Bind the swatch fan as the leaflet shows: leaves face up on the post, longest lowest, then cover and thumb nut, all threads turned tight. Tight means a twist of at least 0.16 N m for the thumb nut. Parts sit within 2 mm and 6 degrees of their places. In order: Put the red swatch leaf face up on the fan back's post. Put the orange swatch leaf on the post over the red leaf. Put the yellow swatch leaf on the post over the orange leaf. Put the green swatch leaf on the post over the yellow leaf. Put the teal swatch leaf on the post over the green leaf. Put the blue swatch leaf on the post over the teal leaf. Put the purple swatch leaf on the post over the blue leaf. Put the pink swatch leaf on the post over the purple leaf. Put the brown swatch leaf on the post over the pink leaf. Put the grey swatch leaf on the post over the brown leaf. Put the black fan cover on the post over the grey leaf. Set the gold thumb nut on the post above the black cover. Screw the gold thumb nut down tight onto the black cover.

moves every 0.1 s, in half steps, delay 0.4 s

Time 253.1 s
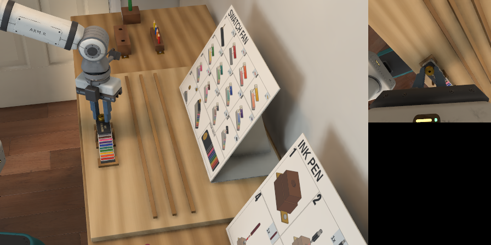C538 R444739558500600500589500454023e355653556

R500500500500526500500
hold
R500498500500500500500
hold
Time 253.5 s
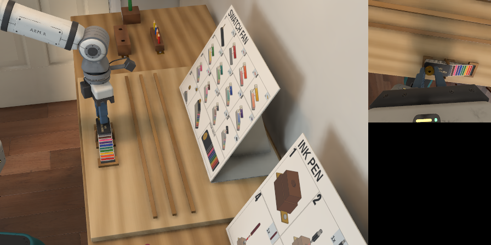C538 R444739558500600500525500403023e355653556

R500500500
hold
hold
hold
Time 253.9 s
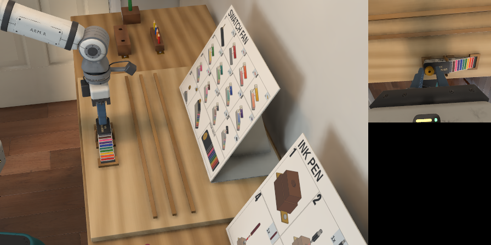C538 R444739558500600500520500402030e355653556

R500498500500494500500
R500498500500482500500
R500500500500448500500
R500500500500414500500
R500500500500396500500
R500500500500392500500
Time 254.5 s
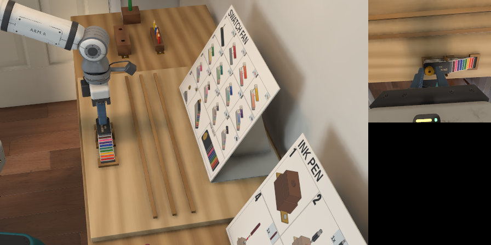C538 R444739558500600500524500403030e355653556

R500500500500392500500
R500500500500392500500
R500500500500392500500
R500500500500392500500
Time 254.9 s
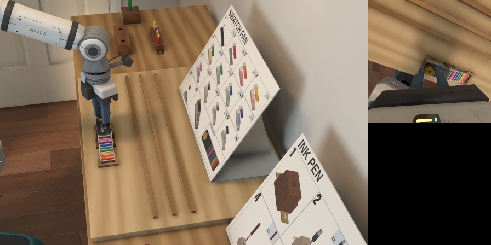C538 R444739558500600500568500427030e355653556

R500498500500392500500
R500498500500392500500
R500500500500392500500
R500500500500392500500
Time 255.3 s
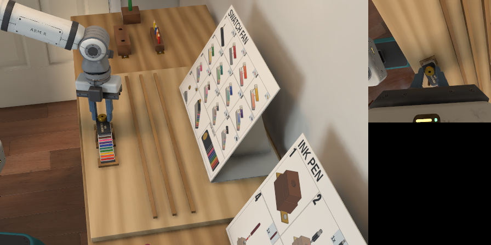C538 R444739558500600500600500506030e355653557

R500500500500392500500
R500500500500392500500
R500500500500392500500
R500500500500392500500
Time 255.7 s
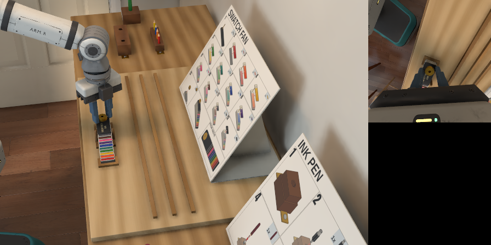C538 R444739558500600500567500574030e355653556

R500500500500392500500
R500500500500392500500
R500498500500392500500
R499498498500392500500
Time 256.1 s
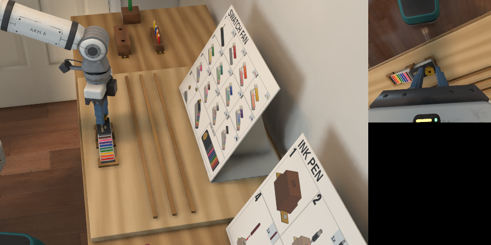C538 R444739558500600500495500600030e355653556

R499500498500392500500
R500500500500392500500
R500500500500392500500
R500500500500392500500
